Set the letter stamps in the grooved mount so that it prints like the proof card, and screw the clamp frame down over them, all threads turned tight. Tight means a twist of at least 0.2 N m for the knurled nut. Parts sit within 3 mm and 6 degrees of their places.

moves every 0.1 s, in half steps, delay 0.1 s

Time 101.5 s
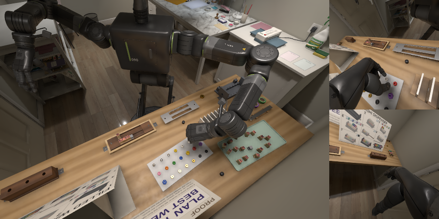C554 R364613375500600500485500401096t515488623i521606624m504606625r487607622l472604602e347576474 L532656329509598515599493484010t515471625i516436625m506457574r490460566l479461559e594589374

L355500510489542496500e405478413
L355498510489542496500
L358498511489542496500
L358498511489542498500e376490431
L360500511489542498500e370488442
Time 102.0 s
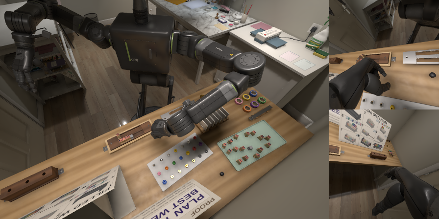C554 R364614375500600500485500401096t515488623i521606624m504606625r487607622l472604602e347576474 L497656331517598502587486452010t515471625i516436625m506457574r490460566l479461559e571584354

L358498511490542500500e363494451
L360500513490542500500e359502462
L362500512488542500500e361510474
L366500512488540502500e361510486
L380506511490536502500e373516496
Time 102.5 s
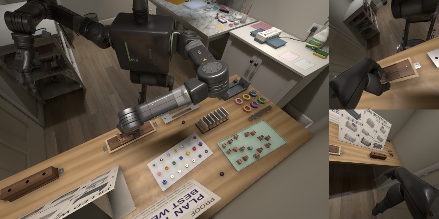C554 R363614375500600500484500401096t515488623i521606624m504606625r487607622l472604602e347576474 L463656333517598488565480426010t515471625i516436625m506457574r490460566l479461559e538583343

L406508509492528501500e399514504
L442514504494518501500e434512506
L472518501496510503500
L494512499
hold
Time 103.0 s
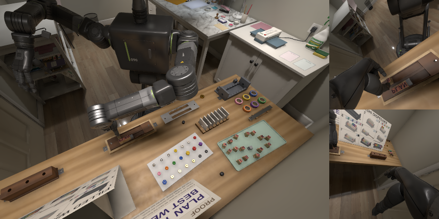C554 R363614375500600500485500401096t515488623i521606624m504606625r487607622l472604602e347576474 L443658334514597480549476416010t515471625i516436625m506457574r490460566l479461559e516587343

hold
hold
hold
hold
L504500501
L507500503
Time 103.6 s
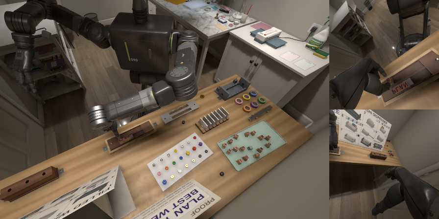C554 R363614375500600500485500401096t515488623i521606624m504606625r487607622l472604602e347576474 L442659334512597479548476416010t515471625i516436625m506457574r490460566l479461559e516587343

hold
hold
hold
L504506497
L505516495
L505520493
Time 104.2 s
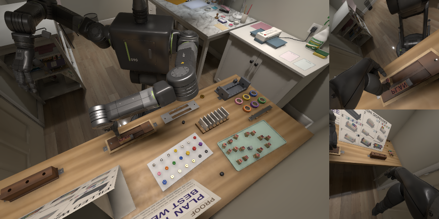C554 R364614375500600500485500401096t515488623i521606624m504606625r487607622l472604602e347576474 L443660335512597479548476416010t515471625i516436625m506457574r490460566l479461559e517587343

L505518495
L504508497498500500500
hold
hold
hold
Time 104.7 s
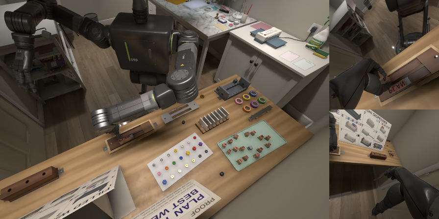C554 R364614375500600500485500401096t515488623i521606624m504606625r487607622l472604602e347576474 L443663333512597479548475416010t515471625i516436625m506457574r490460566l479461559e517590342

Lt500496500i500502500
Lt500494500i500505500
hold
Lt499495500i500505500
Lt500498499i500502499
Lt500494498i501506498m500500499r500500499l500500499
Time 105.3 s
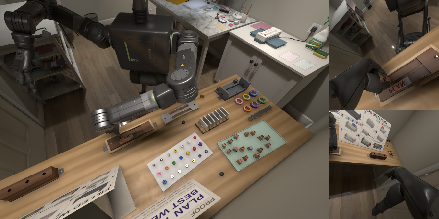C554 R364614375500600500485500401096t515488623i521606624m504606625r487607622l472604602e347576474 L443663333512597478548475416004t515467625i515439626m506457574r490460566l479461559e517590342

Lt501490497i502510497m500500497r500500497l501500497
Lt501488496i502511496
L502500500502500500500m500500497r500500497
L502498500509500504500t501488496i501511496m500500497r500500497l501499497
L502498500514500508500m500500497
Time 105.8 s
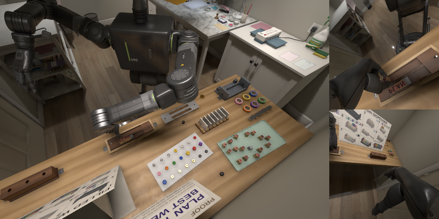C554 R364614375500600500485500401096t515488623i521606624m504606625r487607622l472604602e347576474 L443663333512597479548475416002t515466624i516441625m506457571r490460563l479461557e517590342

L504498497516500509500m500500497r500500497
L504498497512500508500m500500497r500500497l500500498
L502500500509500504500
L502500500505500503500m500500497r500499497l500500498
hold
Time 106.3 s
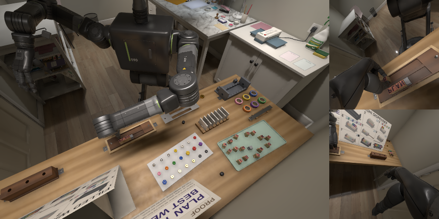C554 R364614375500600500485500401096t515488623i521606624m504606625r487607622l472604602e347576474 L444663333507599488549486414002t515465624i516440625m506456567r490460559l479460553e519594342

Lm500500497l500499499
L500498502
Lm500499498r499499499l500499499
hold
Lt501494499i501505499r500499500
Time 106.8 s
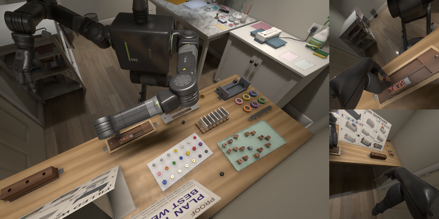C554 R364614375500600500485500401096t515488623i521606624m504606625r487607622l472604602e347576474 L444664333506599489549487414002t515466624i516441625m506456563r490459557l479459552e519595342

Lt500499500i500500501m500501501r501501501l500500501
L501498504t500501500i500499500
Lt500501500i500498500
Lt500502499i500498499
Lt500502500i500497500
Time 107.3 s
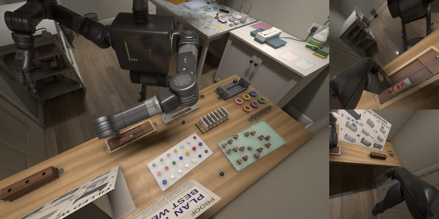C554 R363614375500600500485500401096t515488623i521606624m504606625r487607622l472604602e347576474 L443663334506599489549487414005t515468625i516439625m506456564r491460557l478459552e519595342

hold
Lt500502500m500500502r500500502l500501501
L502492500i499499500m500502504r499500504l501502503
L502480500m500500506r499501504l500501502
L508458499502498500500r499500506l501502503e506474501
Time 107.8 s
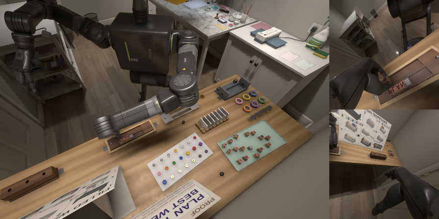C554 R364614375500600500485500401096t515488623i521606624m504606625r487607622l472604602e347576474 L443663334506599489549488414009t515470624i516436625m506457565r491460559l478460553e519594342

L516434499502496500500m500500504r500500504l500500504e516460501
L544426498502488500500m500500502r500499503e547452500
L582432495504476499500m500500502r500500502l500499503e590452502
L619454493508466499500m500500502e625464508
L636474490508460499500m500500502r500500501e641480517
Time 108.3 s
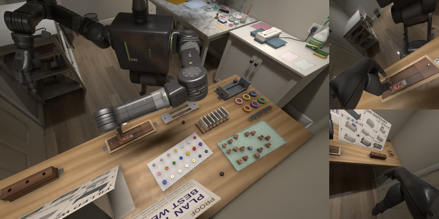C554 R363614375500600500485500401096t515488623i521606624m504606625r487607622l472604602e347576474 L451650333508599491555488418009t515470624i515435625m507458571r490460565l478461558e528586342

L641492491510458498500m500500502e641492528
L641500491510458498500e637500538
L641500491510460498500m500499501e633500549
L639498491508460499500e626502559
L641498491510460498500m499499501e618508566
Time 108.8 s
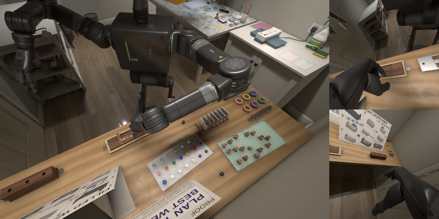C554 R364614375500600500485500401096t515488623i521606624m504606625r487607622l472604602e347576474 L483647331510600501580493440009t515470624i515435625m507457573r490460566l479461559e562583349

L643498491510458500500e609512576
L643500491510460500500e602516579
L643500491508460501500e592520583
L643500491508460501500e580520585
L640498489509460503500e570520585
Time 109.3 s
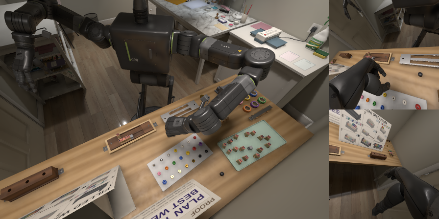C554 R364614375500600500485500401096t515488623i521606624m504606625r487607622l472604602e347576474 L517647330507599511595497469010t515470624i515435625m506457574r490460566l479461559e588586368

L643500491509458503500e560520583
L643500491509458503500
L641500491507460503500
L640500489507460503500
L638510489507460505500
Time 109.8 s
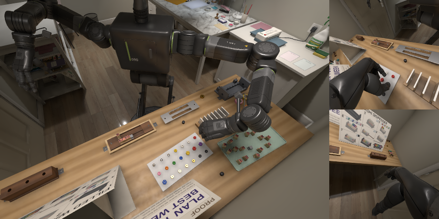C554 R364613375500600500485500401096t515488623i521606624m504606625r487607622l472604602e347576474 L550647328499598519600501503010t515470624i515435625m506457574r490460566l479461559e602592387

L634526490507460505500
L614544492505468503500
L584558493504476501500
L548560495502486502500
L520550496
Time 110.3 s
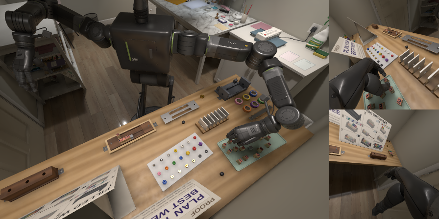C554 R364613375500600500485500401096t515488623i521606624m504606625r487607622l472604602e347576474 L578653327489597521595504530010t515470624i515435625m506457574r490460566l479461559e606596395

L504530499
L500512498500500498500
hold
L498498498
hold
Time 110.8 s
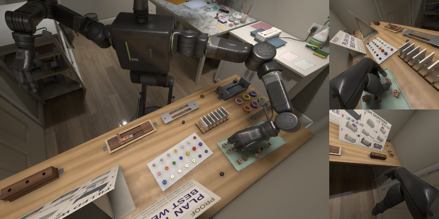C554 R364613375500600500485500401096t515488623i521606624m504606625r487607622l472604602e347576474 L582661326488597522594504535010t515470624i515435625m506457574r490460566l479461559e606597394

L498500498
L498512498500496500500
L498524500500494500500
L498526500500494500500
L498520500
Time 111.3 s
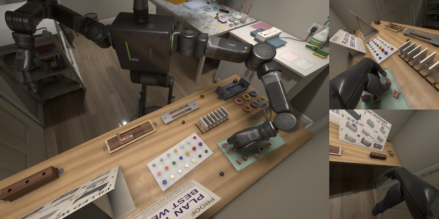C554 R364613375500600500485500401096t515488623i521606624m504606625r487607622l472604602e347576474 L582664326488597521593504537010t515470624i515435625m506457574r490460566l479461559e606598394

L498512498
hold
L500500498
hold
hold
hold
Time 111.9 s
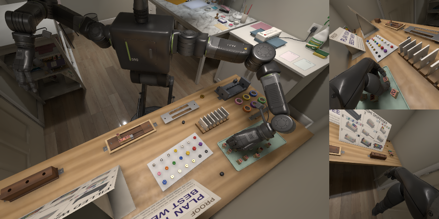C554 R364613375500600500485500401096t515488623i521606624m504606625r487607622l472604602e347576474 L582666326487597521593504538010t515470624i515435625m506457574r490460566l479461559e605598394

hold
L496498499e502492498
hold
L495498497
Li501500500
hold
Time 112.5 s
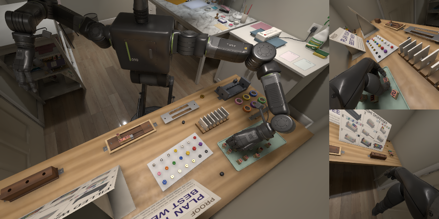C554 R364613375500600500485500401096t515488623i521606624m504606625r487607622l472604602e347576474 L581666326487597521593504538010t515470624i515435625m506457574r490460566l479461559e605597394

hold
Lt500498500i500503500
Lt500496500i500505500
hold
Lt500496500i500505500
Lt500499500i500502500
Lt500497499i500505498
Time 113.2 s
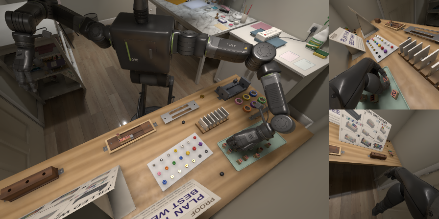C554 R364613375500600500485500401096t515488623i521606624m504606625r487607622l472604602e347576474 L581666326487597521593504538004t515467624i516440626m506457574r490460566l479461559e605597394

Lt501493498i501508497m500500497r500500497l500500498
Lt501489497i502511496
L500496498r500500497l501500497
L500486498t501489497m500500497r500500497
L500468498m501500497r500500497l501499498
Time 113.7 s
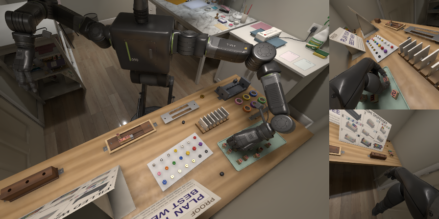C554 R364613375500600500485500401096t515488623i521606624m504606625r487607622l472604602e347576474 L581666326487597521593504538003t515467624i517441625m506456571r490460563l479460557e605597394

L494444499500498498500l501499498
L480424502501494496500m500500497r500500497l500500498
L446418504504484491500m500500497l500500498
L409428504510474486500
L381452505511464482500i501510497m500500497r500499498l500499498
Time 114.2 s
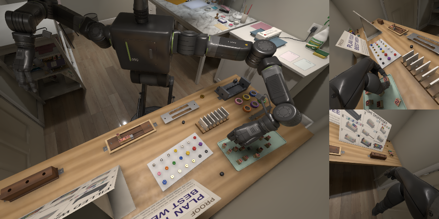C554 R364613375500600500485500401096t515488623i521606624m504606625r487607622l472604602e347576474 L575652327490597522590500544003t515467624i517441625m506456567r490460559l479460553e607596398

L369476505511458482500
L363492506512456486500
L361498505510454490500m500499498r500499498l500499499
Re500500500 L363500506509454494500e484476458
L365500506506452497500e479470449
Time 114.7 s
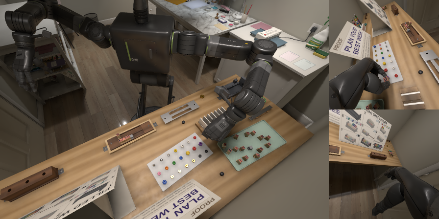C554 R364613375500600500485500401096t515488623i521606624m504606625r487607622l472604602e347576474 L544647328494596528569484570003t515467624i516441625m506456564r490459557l478459552e606595397

L367498507504452499500r499498499e471464440
L365500508500450500500
L366498510498448502500
L368500509494448503500
L366500510491448504500
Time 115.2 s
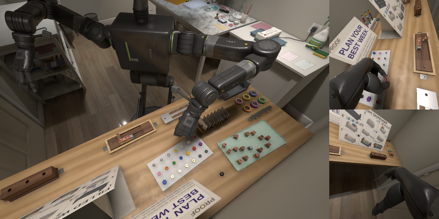C554 R364614375500600500485500401096t515488623i521606624m504606625r487607622l472604602e347576474 L512647331484596525537482591003t515467624i516441625m507455563r490457556l478458551e598587381

L366498510487446504500e387460388
L366498512484444503500
L366498512480444502500
L362498512476444500500e299480396
L364500510473444499500e274490419
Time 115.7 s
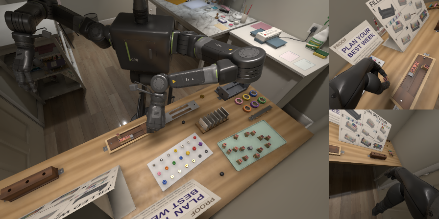C554 R364614375500600500484500401096t515488623i521606624m504606625r487607622l472604602e347576474 L480647333477597504494495600003t515467624i516441625m507455563r490457556l478458551e570578355

L362504512471444495500e255502446
L367508516470446493500e254516479
L393526517474456490500
L429536511481468493500e360550511
L466538504489484496500e430558504
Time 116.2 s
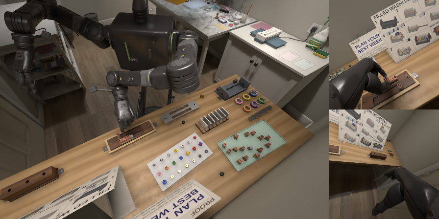C554 R363614375500600500484500401096t515488623i521606624m504606625r487607622l472604602e347576474 L450650334487596474455518587003t515467624i516441625m507455563r490457556l478458551e517580344

L492532501e475550498
L502518500
hold
hold
hold
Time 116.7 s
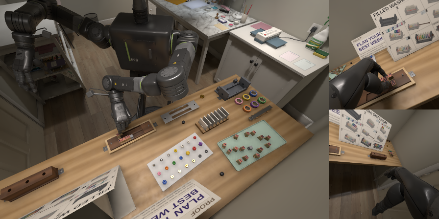C554 R364614375500600500485500401096t515488623i521606624m504606625r487607622l472604602e347576474 L447656335489595470451521585003t515467624i516441625m507455563r490457556l478458551e508589344

hold
Lt502489497
L504498499
L506498499
hold
hold
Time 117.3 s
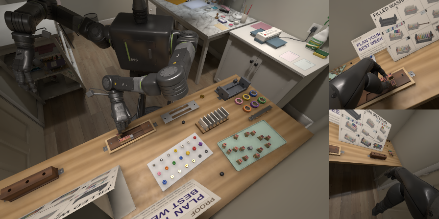C554 R364614375500600500485500401096t515488623i521606624m504606625r487607622l472604602e347576474 L447656335489595470451521585003t516466624i516441625m507455563r490457556l478458551e508588344

hold
L505514503502496502500e500526498
L505526503506494501500e505548495
L505532503e505548495
L504524499
L502516500
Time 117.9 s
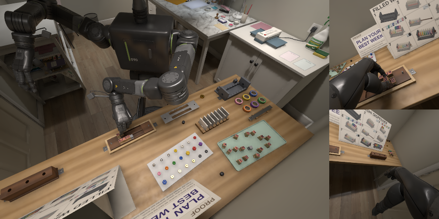C554 R363614375500600500485500401096t515488623i521606624m504606625r487607622l472604602e347576474 L448659335490596472449519584003t516466624i516441625m507455563r490457556l478458551e509595343

L500512500
L500508500
L502506500
L500504502
L498504502e500518500
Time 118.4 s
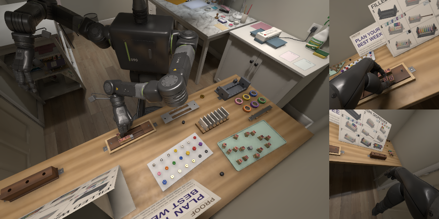C554 R363614375500600500485500401096t515488623i521606624m504606625r487607622l472604602e347576474 L448663335490596473449519584003t516466624i516441625m507455563r490457556l478458551e509597343

Le502524500
L500504500
L498502498
L497502496
L498500498
